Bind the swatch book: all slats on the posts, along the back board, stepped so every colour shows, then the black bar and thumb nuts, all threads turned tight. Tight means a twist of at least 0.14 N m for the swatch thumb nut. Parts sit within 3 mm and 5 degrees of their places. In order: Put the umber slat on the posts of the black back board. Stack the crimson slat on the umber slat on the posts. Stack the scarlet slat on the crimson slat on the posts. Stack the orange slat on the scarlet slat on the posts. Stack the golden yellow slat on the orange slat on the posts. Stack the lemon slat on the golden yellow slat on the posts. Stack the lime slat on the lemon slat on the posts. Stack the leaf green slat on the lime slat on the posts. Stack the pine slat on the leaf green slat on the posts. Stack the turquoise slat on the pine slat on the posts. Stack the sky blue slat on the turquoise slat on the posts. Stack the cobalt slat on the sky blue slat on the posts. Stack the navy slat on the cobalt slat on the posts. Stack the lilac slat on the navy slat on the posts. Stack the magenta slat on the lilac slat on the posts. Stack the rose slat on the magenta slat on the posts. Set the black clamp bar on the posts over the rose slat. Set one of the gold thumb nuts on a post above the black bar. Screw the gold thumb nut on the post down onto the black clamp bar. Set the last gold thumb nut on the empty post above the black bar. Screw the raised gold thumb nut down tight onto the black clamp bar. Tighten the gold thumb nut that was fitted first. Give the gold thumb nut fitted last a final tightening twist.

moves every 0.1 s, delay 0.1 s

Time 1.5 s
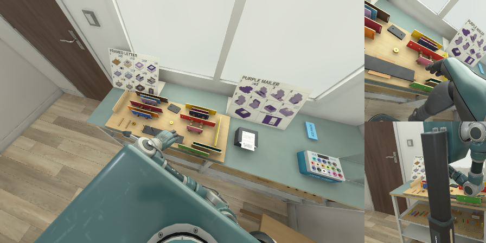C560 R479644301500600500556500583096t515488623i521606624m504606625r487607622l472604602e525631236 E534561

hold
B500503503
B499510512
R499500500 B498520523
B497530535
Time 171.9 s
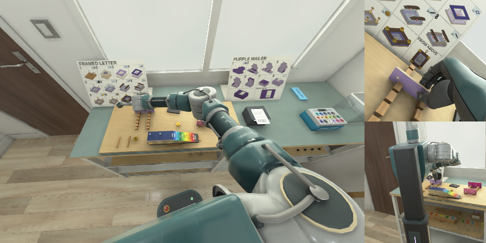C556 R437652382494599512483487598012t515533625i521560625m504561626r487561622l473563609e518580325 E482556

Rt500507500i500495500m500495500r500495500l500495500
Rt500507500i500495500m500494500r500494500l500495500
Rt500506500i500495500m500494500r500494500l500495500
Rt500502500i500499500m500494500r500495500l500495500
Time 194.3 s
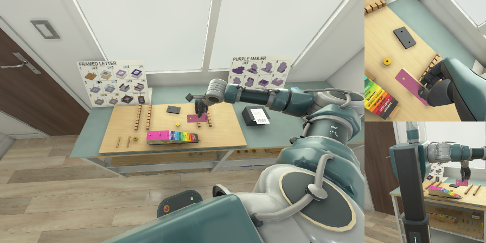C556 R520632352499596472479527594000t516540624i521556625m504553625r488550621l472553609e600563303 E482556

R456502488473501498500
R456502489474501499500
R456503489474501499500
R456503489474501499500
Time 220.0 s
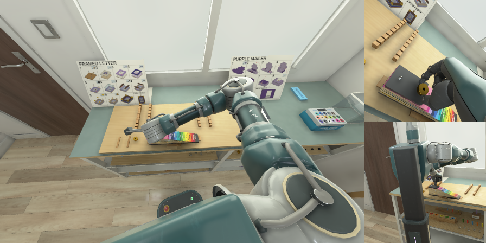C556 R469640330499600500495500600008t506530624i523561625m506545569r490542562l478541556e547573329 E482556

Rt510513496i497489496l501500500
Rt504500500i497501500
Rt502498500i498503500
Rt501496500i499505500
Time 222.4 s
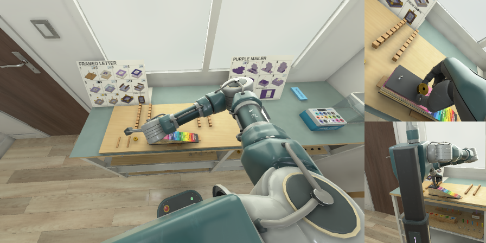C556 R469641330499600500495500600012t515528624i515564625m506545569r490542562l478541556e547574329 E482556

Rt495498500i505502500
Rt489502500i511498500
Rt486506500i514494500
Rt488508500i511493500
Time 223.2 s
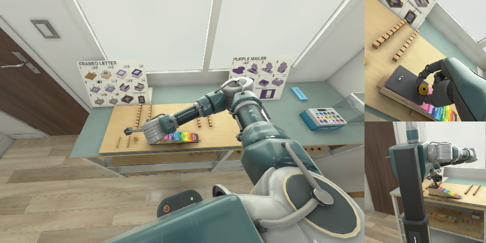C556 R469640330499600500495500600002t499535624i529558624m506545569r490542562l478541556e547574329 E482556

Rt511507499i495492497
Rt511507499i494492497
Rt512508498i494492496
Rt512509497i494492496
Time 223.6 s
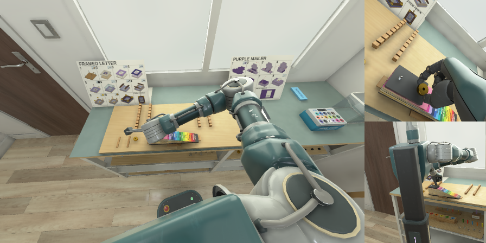C556 R469640330499600500495500600004t502533624i527559625m506545569r490542562l478541556e547573329 E482556

Rt512510497i494491496
Rt512511496i495490496
Rt511512496i496489496
Ri497489496
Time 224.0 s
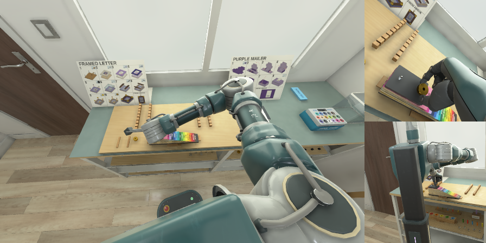C556 R469640330499600500495500600009t509529624i520562625m506545569r490542562l478541556e547573329 E482556

Rt503500500i497501500
Rt502498500i499504500
Rt501496500i500505500
Rt498497500i503503500
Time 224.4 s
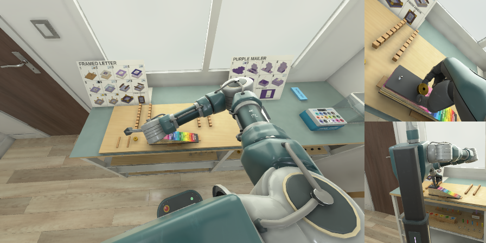C556 R469641330499600500494500600013t514527624i515565625m506545569r490542562l478541556e547574329 E482556

Rt491500500i508500500
Rt486505500i512496500
Rt486508500i512493500
Rt493508499i507493499
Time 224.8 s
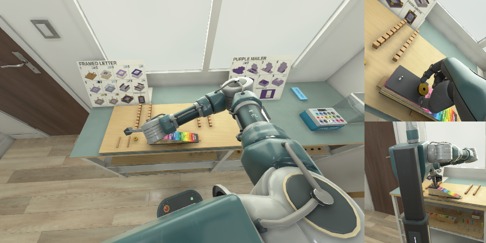C556 R469640330499600500495500600015t506526624i524566625m506545569r490542562l478541556e547574329 E482556

Rt502510499i499491498
Rt509512498i494488497
Rt510512498i493488497
Rt511507500i495492498
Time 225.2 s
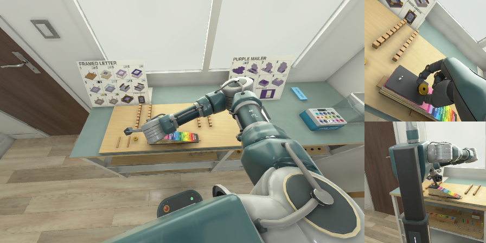C556 R469640330499600500495500600001t500535624i529558624m506545569r490542562l478541556e547574329 E482556

Rt512507499i495492497
Rt512507499i495492497
Rt512508498i494492496
Rt513509497i494491496
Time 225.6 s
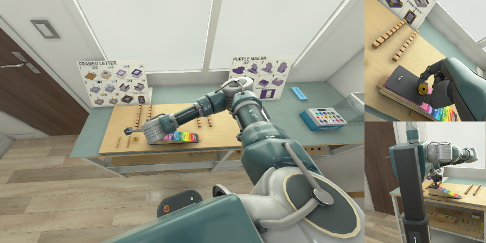C556 R469640330499600500495500600004t503533624i526559625m506545569r490542562l478541556e547573329 E482556

Rt513510497i495490496
Rt511512496i495490496
Rt510513496
hold
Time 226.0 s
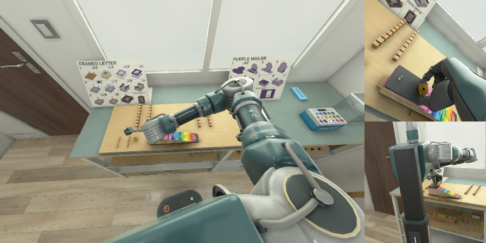C556 R469640330499600500495500600010t510529624i519563625m506545569r490542562l478541556e547573329 E482556

Rt502499500i498502500
Rt501496500i499505500
Rt500496500i501505500
Rt495498500i506502500
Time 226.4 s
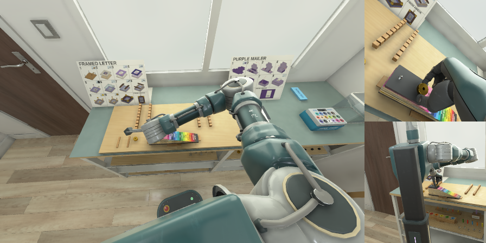C556 R469640330499600500494500600014t514527624i515566625m506545569r490542562l478541556e547574329 E482556

Rt488502500i511498500
Rt485507500i513494500
Rt490508499i509492499
Rt498509499i502491499
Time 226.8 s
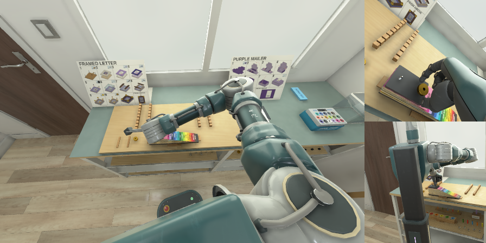C556 R469640330499600500495500600013t502527624i527565625m506545569r490542562l478541556e547574329 E482556

Rt507511499i496489498
Rt510512499i493488497
Rt511508499i494492497
hold
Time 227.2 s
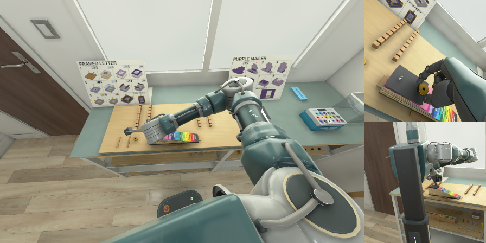C556 R469640330499600500495500600002t501534624i529558625m506545569r490542562l478541556e547574329 E482556

Rt511508499i495492497
Rt512508498i495492496
Rt512509497i494492496
Rt512510497i494491496
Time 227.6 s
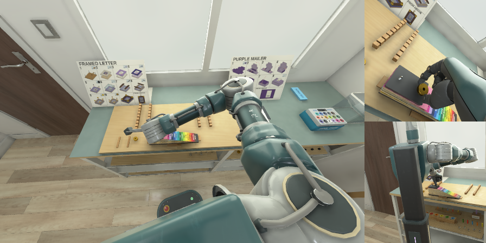C556 R469640330499600500495500600006t504532624i525560625m506545569r490542562l478541556e547573329 E482556

Rt512511496i495490496
Rt511513496i496489496
hold
Rt503500500i498501500
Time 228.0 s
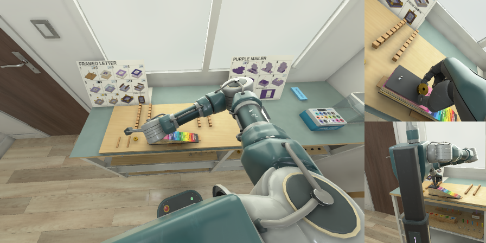C556 R469641330499600500495500600010t512528624i517563625m506545569r490542562l478541556e547574329 E482556

Rt500497499i499504500
Rt500496499i500505500
R499500499t496498500i503503500
Rt490501500i509499500
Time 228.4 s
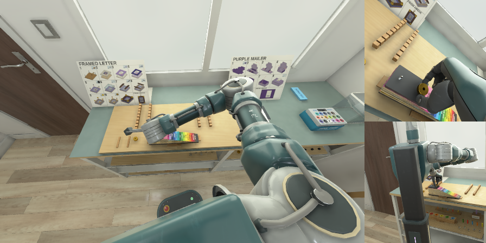C556 R469640330499600500494500600015t514526624i515567625m506545569r490542562l478541556e547574329 E482556

Rt486505500i513495500
Rt487507500i512493500
Rt495508500i506492499
Rt504510499i498490498
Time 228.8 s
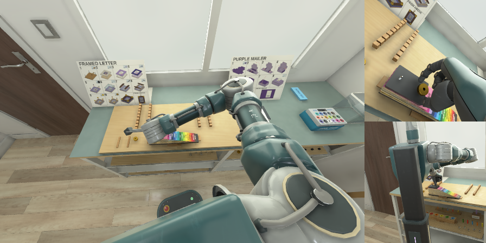C556 R469641330499600500495500600010t500529624i529564625m506545569r490542562l478541556e547574329 E482556

Rt510512499i494488497
Rt512508500i494491498
hold
Rt510508499i494492497
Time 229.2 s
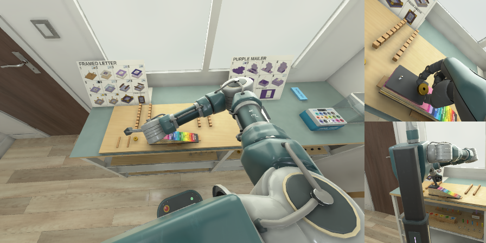C556 R469641330499600500495500600002t502534624i529557625m506545569r490542562l478541556e547574329 E482556

Rt511509498i494492496
Rt512509497i494492496
Rt512510497i494491496
Rt512511496i494491496
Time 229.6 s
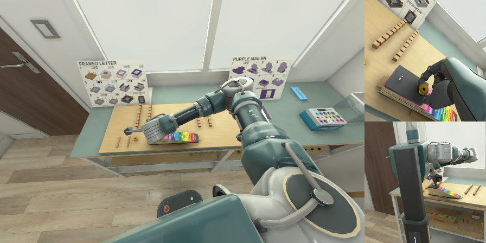C556 R469641330499600500495500600006t504531624i524560625m506545569r490542562l478541556e547574329 E482556

Rt512512496
Rt510513496i497489496
Rt503500500i497501500
Rt501498500i498503500
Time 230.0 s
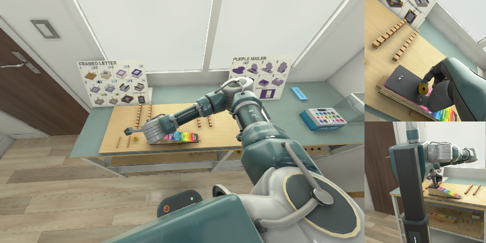C556 R469641330499600500495500600011t513528624i517563625m506545569r490542562l478541556e547574329 E482556

Rt500496500i499505500
Rt499497500i502503500
Rt493500500i507501500
Rt487504500i512497500
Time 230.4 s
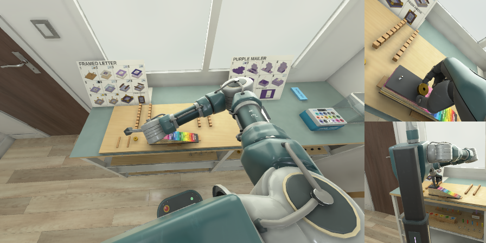C556 R469641330499600500495500600017t514525624i516568625m506545569r490542562l478541556e547574329 E482556

Rt486507500i513493500
Rt492508499i508492499
Rt501509499i501491499
Rt508511499i495489498
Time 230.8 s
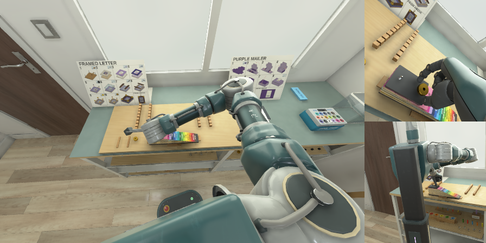C556 R469641330499600500495500600008t499531624i531562625m506545569r490542562l478541556e547574329 E482556

Rt510512499i493488497
Rt510508499i494492497
Rt511508499
Rt511508498i495492496
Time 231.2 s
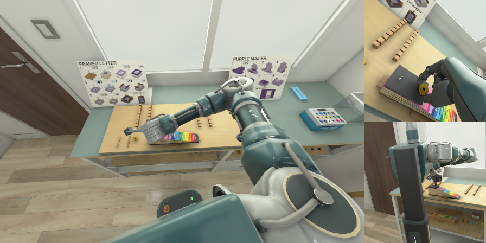C556 R469641330499600500495500600002t502534624i528558625m506545569r490542562l478541556e547574329 E482556

Rt512509498i495492496
Rt512509497i494492496
Rt512510497i494491496
Rt512511496i494490496
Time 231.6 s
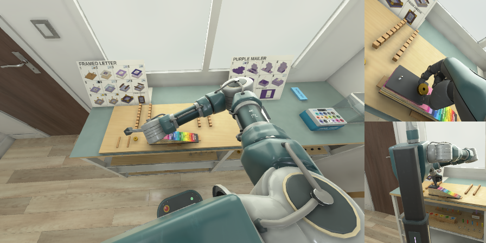C556 R469641330499600500495500600007t505531624i524561625m506545569r490542562l478541556e547574329 E482556

Rt511513496i496489496
hold
Rt502499500i498502500
Rt500496499i499505500
